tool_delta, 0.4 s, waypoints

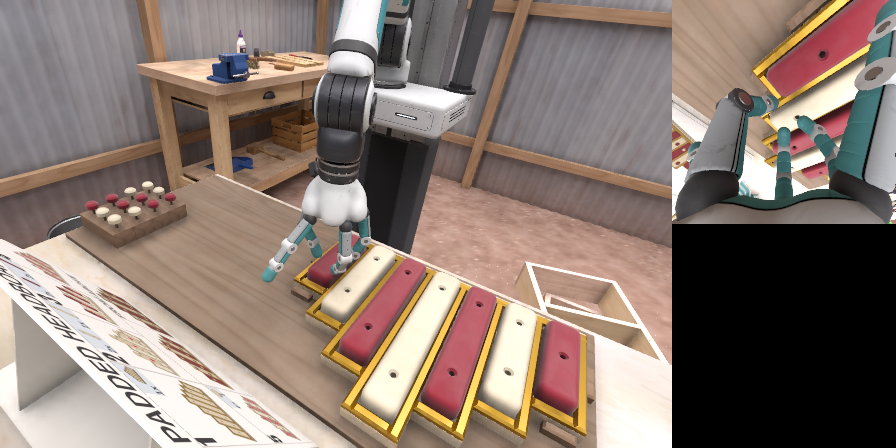R 21 361 462, 0 100 0, 84 0 -54, 35, tips 0 -24 147, 112 -36 130, 15 21 147, -16 21 147, -112 -36 129. Base. Camera 474, 5 54 84, 100 -9 0

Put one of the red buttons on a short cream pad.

R465359500501500500495t500502500i500500500m498497499r502497499l499500500 B500500500
